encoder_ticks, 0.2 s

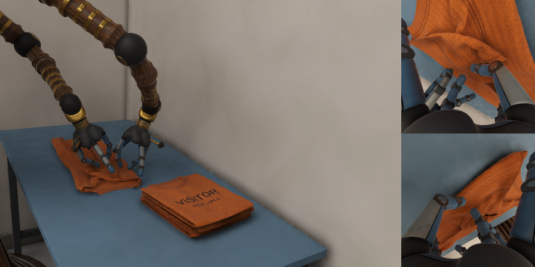R joints 77 62 -127 82 81 -69 -133, 415 -448 836, -35 21 -91, -77 49 40, 22, tips 0 -21 178, 146 0 158, 0 21 178, -146 0 158. L joints -28 51 -106 73 25 -66 94, 346 -374 859, 37 -23 -90, -76 48 -44, 22, tips 0 21 179, 146 0 157, 0 -21 179, -146 0 158. Torso joints 614. Base. Camera -888 -1378 1489, 87 39 -30, 43 -90 7
2919,2749,607,2979,2974,1261,533,22,0,-21,178,146,0,158,0,21,178,-146,0,158,1729,2623,844,2877,2336,1297,3114,22,0,21,179,146,0,157,0,-21,179,-146,0,158,614,0,0,2048

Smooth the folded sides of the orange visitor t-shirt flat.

2919,2744,606,2972,2971,1265,530,22,0,-21,178,146,0,158,0,20,178,-146,0,157,1727,2616,845,2863,2330,1308,3113,22,0,21,178,146,0,158,0,-21,178,-146,0,158,614,0,0,2048
